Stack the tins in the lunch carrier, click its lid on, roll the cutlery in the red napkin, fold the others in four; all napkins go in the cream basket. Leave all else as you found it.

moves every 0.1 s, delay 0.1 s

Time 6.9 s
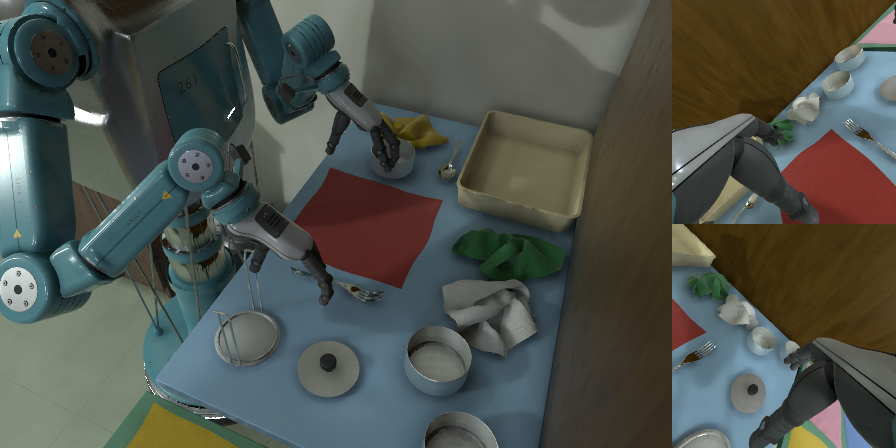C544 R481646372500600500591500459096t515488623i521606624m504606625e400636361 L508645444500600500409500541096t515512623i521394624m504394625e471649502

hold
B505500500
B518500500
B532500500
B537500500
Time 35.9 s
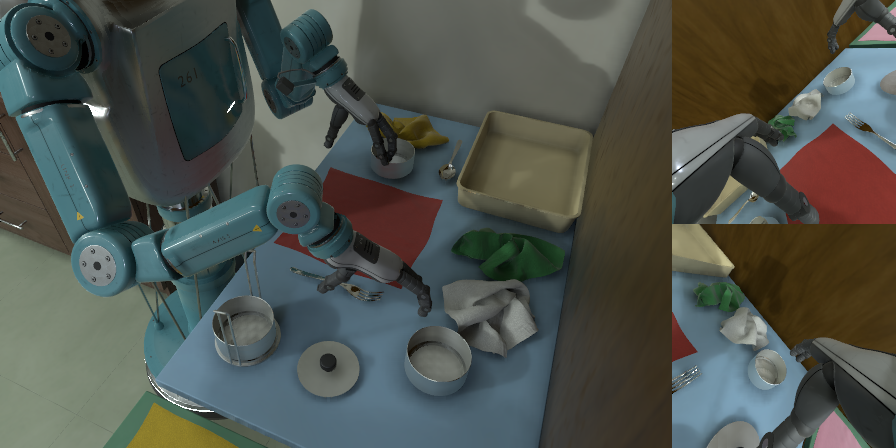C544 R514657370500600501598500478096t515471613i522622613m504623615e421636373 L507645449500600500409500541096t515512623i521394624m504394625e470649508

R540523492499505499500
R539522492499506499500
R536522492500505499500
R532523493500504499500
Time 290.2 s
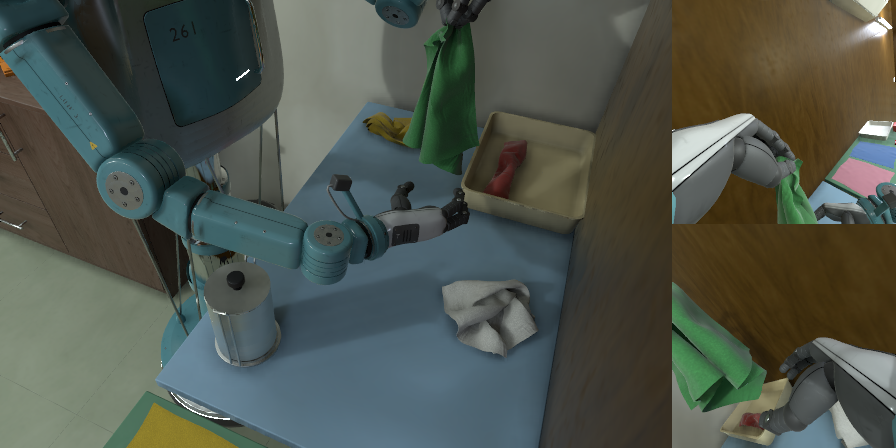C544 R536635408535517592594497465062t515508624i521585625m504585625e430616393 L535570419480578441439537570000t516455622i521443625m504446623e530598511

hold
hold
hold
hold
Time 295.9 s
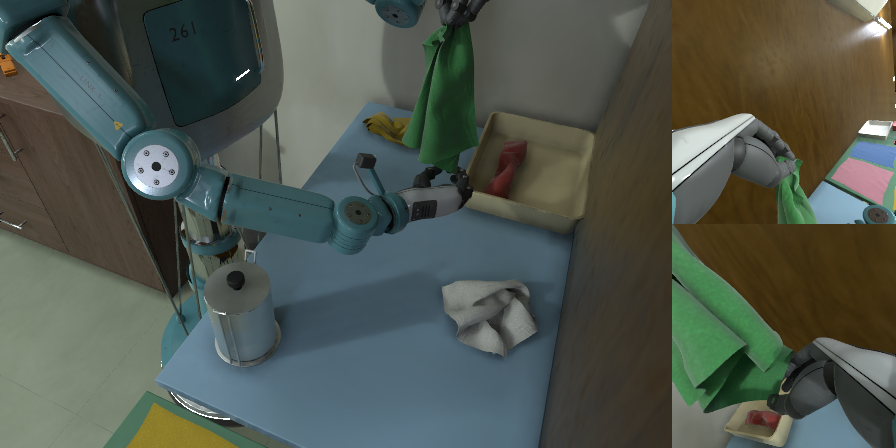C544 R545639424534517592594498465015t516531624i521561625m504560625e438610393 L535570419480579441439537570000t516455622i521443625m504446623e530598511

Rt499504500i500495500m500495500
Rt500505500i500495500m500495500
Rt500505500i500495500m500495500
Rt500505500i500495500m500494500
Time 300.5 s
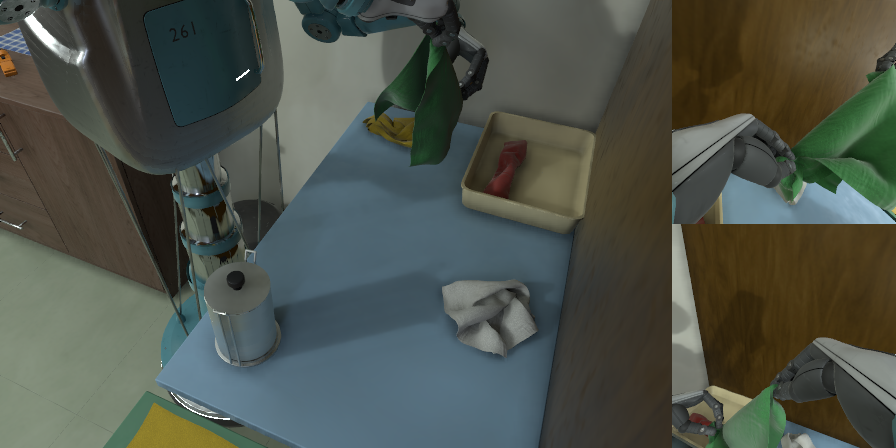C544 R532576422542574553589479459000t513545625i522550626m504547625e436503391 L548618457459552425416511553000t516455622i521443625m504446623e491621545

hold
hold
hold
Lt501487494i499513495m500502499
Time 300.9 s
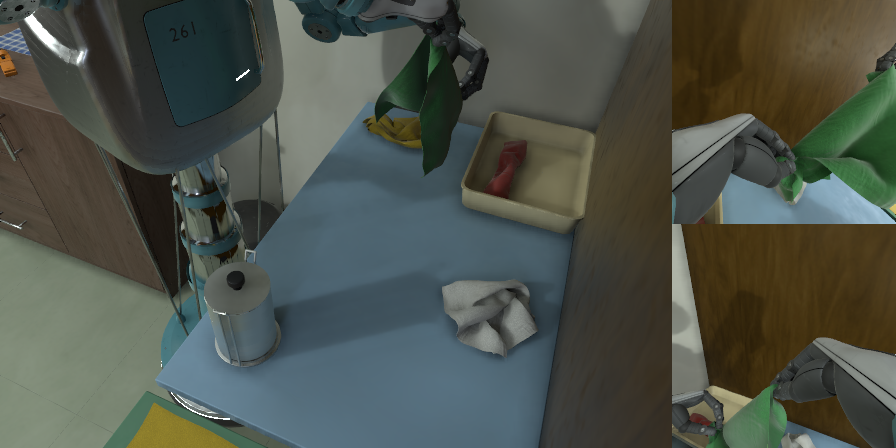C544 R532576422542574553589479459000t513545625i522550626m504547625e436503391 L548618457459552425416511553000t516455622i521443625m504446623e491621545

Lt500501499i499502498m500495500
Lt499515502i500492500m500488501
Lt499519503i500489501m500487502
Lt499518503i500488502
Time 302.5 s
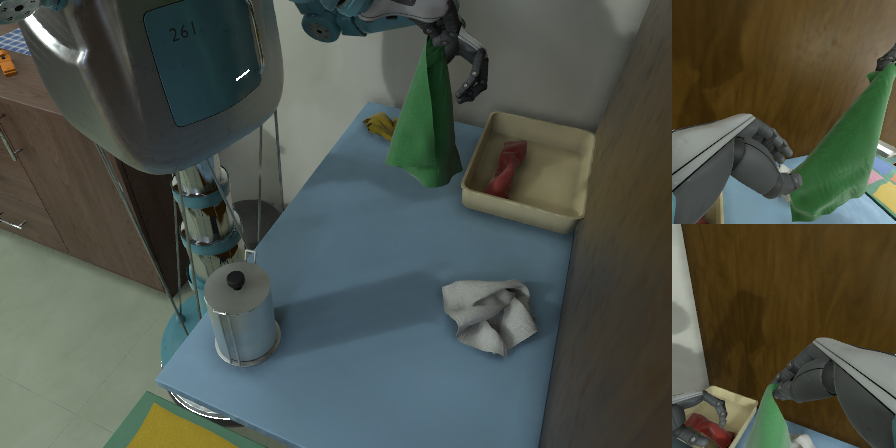C544 R532576422542574553589479459000t513545625i522550626m504547625e436503391 L548619458459551424416511553028t515475624i521431626m504431625e490621545

L505510514498499503500t500505500i500495500m500495500
L505512516497499503500t500503500i500498500m500498500
L504513515497499504500t500507500i500493500m500493500
L504514513497499504500t500502500i500498500m500498500
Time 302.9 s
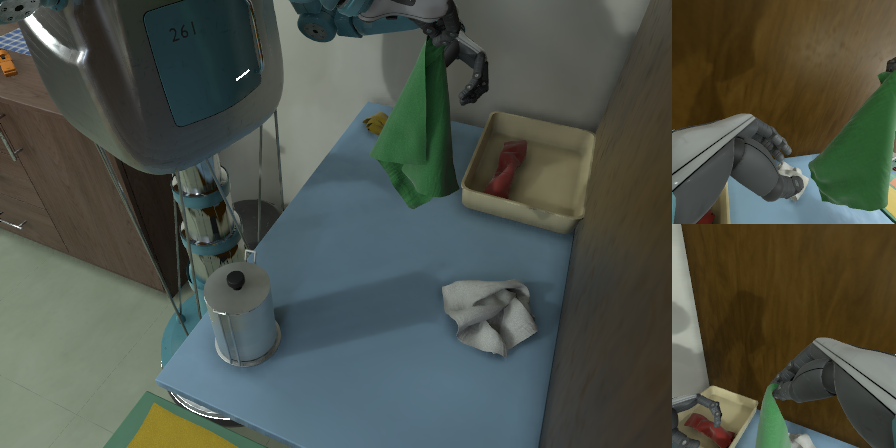C544 R532576422542574553589479459000t513545625i522550626m504547625e436503391 L550623463458547422415509551036t515479624i521427626m504428625e488621546

L503516511496499504500t500507500i500493500m500493500
L502518508496499504500t500502500i500499500m500499500
L500519506496499504500t500507500i500494500m500493500
L499520504496499504500t500502500i500499500m500499500
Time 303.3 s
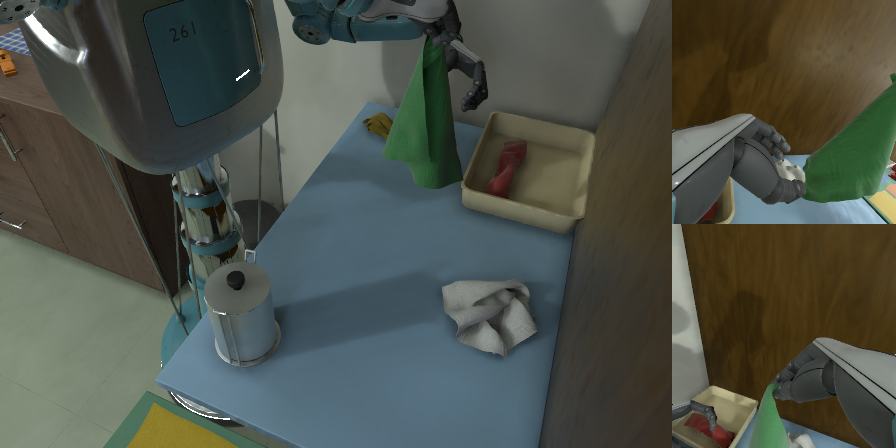C544 R532576422542574553589479459000t513545625i522550626m504547625e436503391 L551630468457539419413507549047t515484624i521422626m504422625e484623545

L499519503496499504500t500507500i500493500m500493500
L499516502496500503500
L500511501498500502500
L500507500499499502500
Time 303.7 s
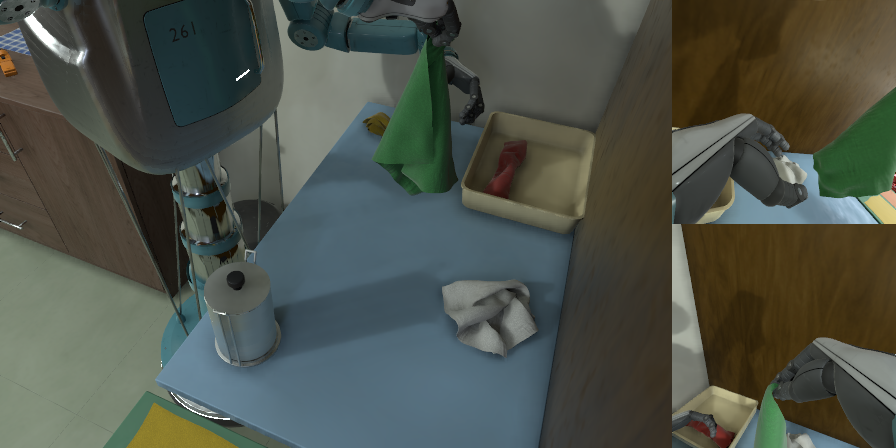C544 R532576422542574553589479459000t513545625i522550626m504547625e436503391 L551637469456531416413505548060t515490624i521416626m504416625e483625542

L500503500
hold
hold
hold
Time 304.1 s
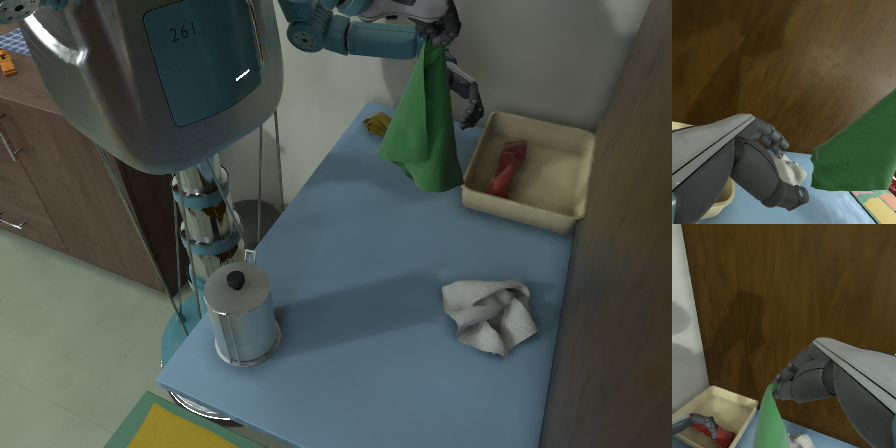C544 R532576422542574553589479459000t513545625i522550626m504547625e436503391 L551639469456530416412504547061t515491624i521415626m504415625e482625542

hold
hold
hold
hold
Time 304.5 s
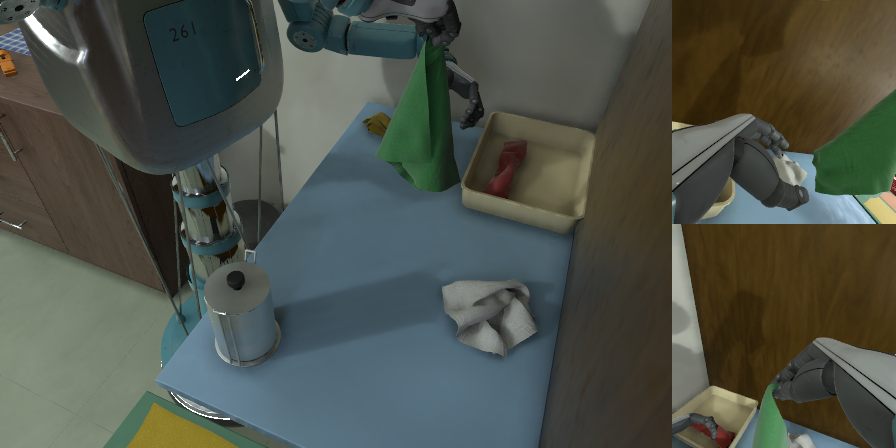C544 R532576422542574553589479459000t513545625i522550626m504547625e436503391 L551639469456531416412504547061t515491624i521415626m504415625e482625542

hold
hold
hold
hold
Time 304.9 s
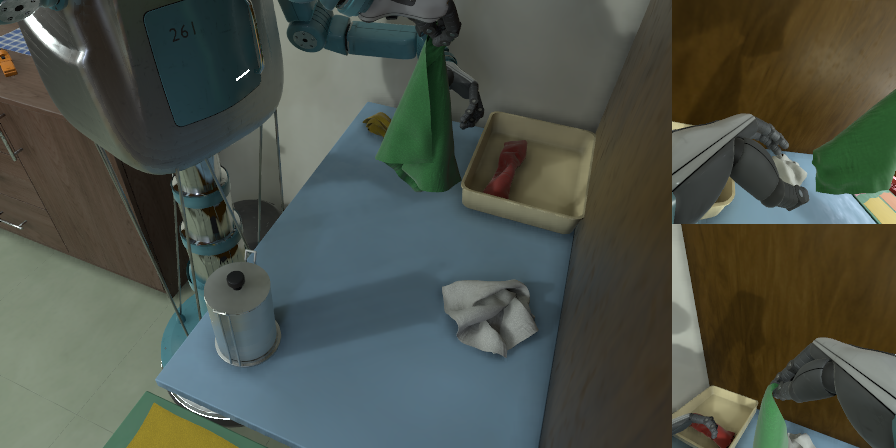C544 R532576422542574553589479459000t513545625i522550626m504547625e436503391 L551639469456531416412504547061t515491624i521415626m504415625e482625542

hold
hold
hold
hold
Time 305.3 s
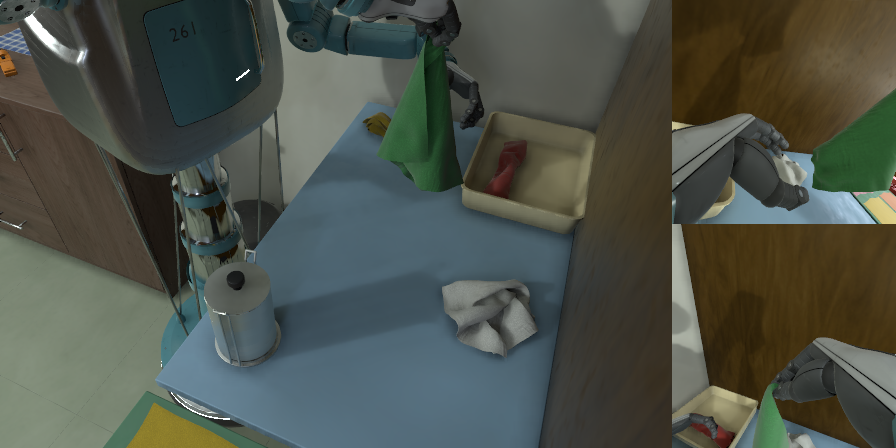C544 R532576422542574553589479459000t513545625i522550626m504547625e436503391 L551639469456531416412504547061t515491624i521415626m504415625e482625542

hold
hold
hold
hold
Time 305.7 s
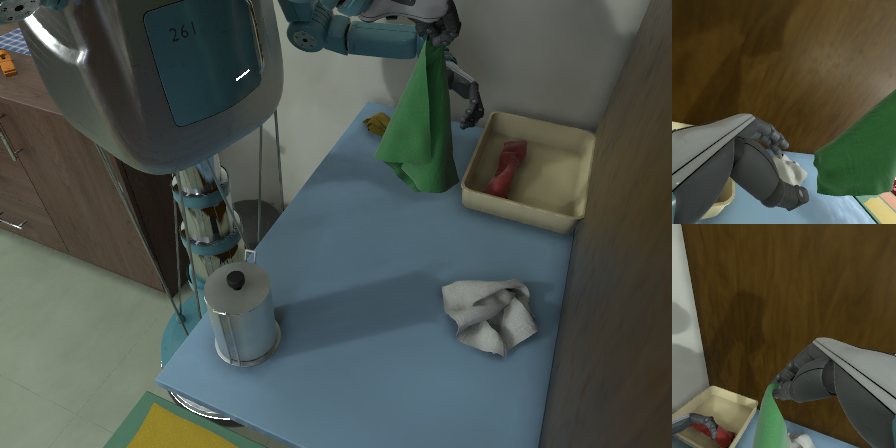C544 R532576422542574553589479459000t513545625i522550626m504547625e436503391 L551639469456531416412504547061t515491624i521415626m504415625e482625542

hold
hold
hold
hold
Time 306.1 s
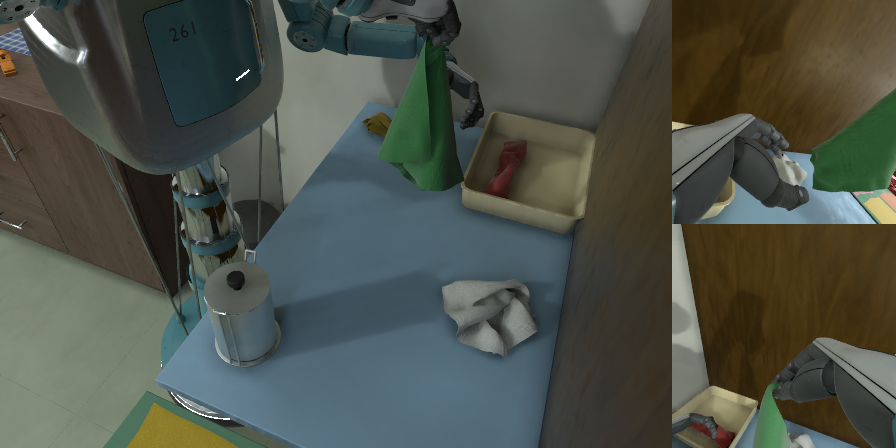C544 R532576422542574553589479459000t513545625i522550626m504547625e436503391 L551639469456531416412504547061t515491624i521415626m504415625e482625542

hold
hold
hold
hold
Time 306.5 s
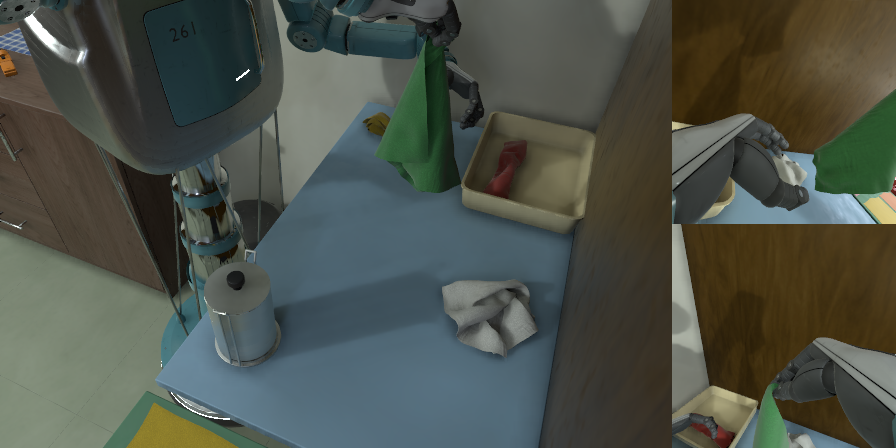C544 R532576422542574553589479459000t513545625i522550626m504547625e436503391 L551639469456531416412504547061t515491624i521415626m504415625e482625542

hold
hold
hold
hold
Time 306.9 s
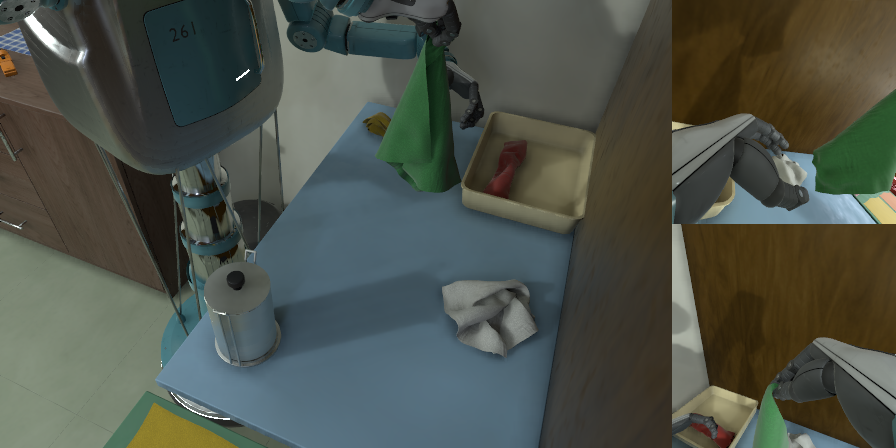C544 R532576422542574553589479459000t513545625i522550626m504547625e436503391 L551639469456531416412504547061t515491624i521415626m504415625e482625542

hold
hold
hold
hold
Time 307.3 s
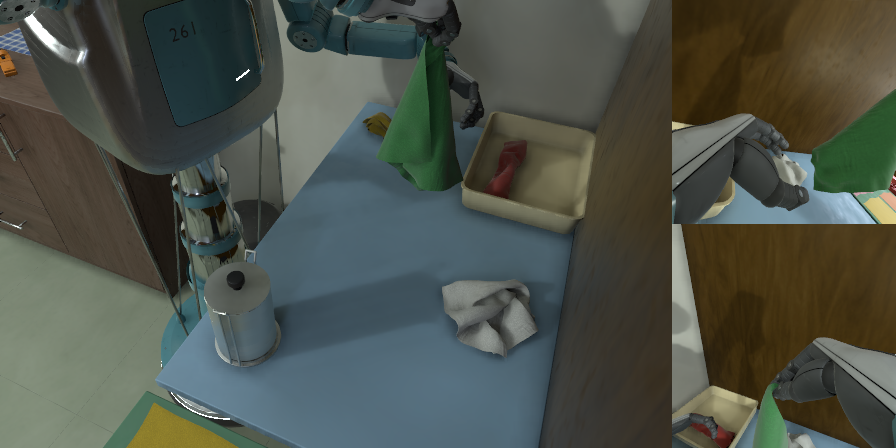C544 R532576422542574553589479459000t513545625i522550626m504547625e436503391 L551639469456531416412504547061t515491624i521415626m504415625e482625542

hold
hold
hold
hold
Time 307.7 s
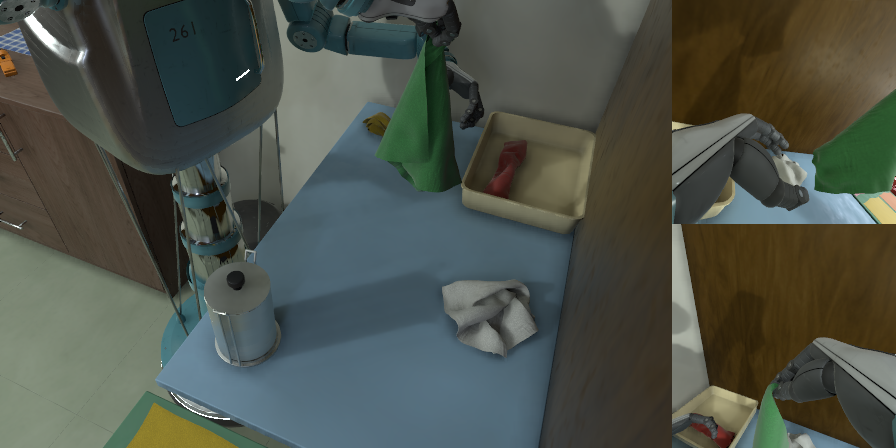C544 R532576422542574553589479459000t513545625i522550626m504547625e436503391 L551639469456531416412504547061t515491624i521415626m504415625e482625542

hold
hold
hold
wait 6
R500500500500499500500 L500500500500501500500
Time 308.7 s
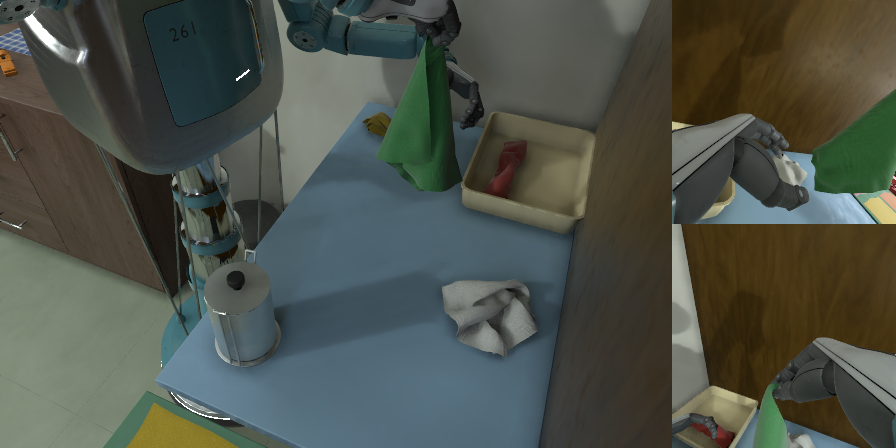C544 R532576422542574553589479459000t513545625i522550626m504547625e436503391 L551639469456531416412504547061t515491624i521415626m504415625e482625542

R500500500500498500500 L500500499
R499500500500497500500 L501500498500501500500
R499500501500495500500 L501500496499502500500
R499500502500493501500 L501499495499503501500
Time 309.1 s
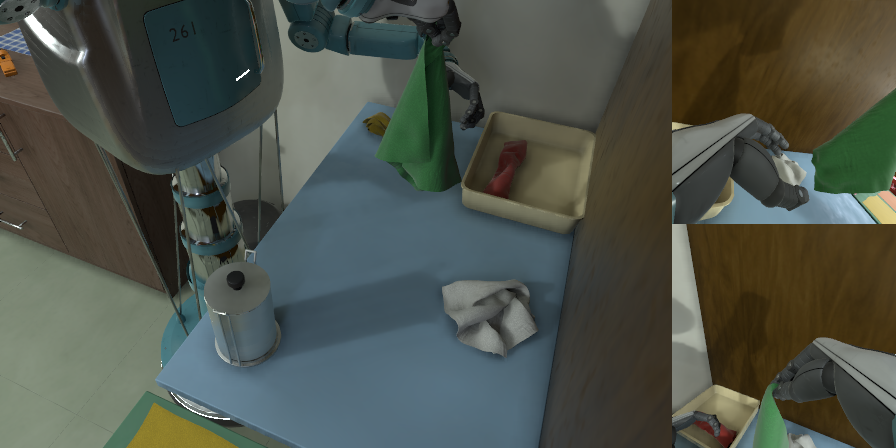C544 R532576422540574555590479463000t513545625i522550626m504547625e436504388 L551639469455530416413504549061t515491624i521415626m504415625e483625541

R499499501500491501500 L502499495500503501500t500499500i500501500m500501500
R498500501500490500500 L502499494500504501500
R498500501500490500500 L502499493499505501500
R498500501500489501500 L502499493499504501500i500501500m500501500
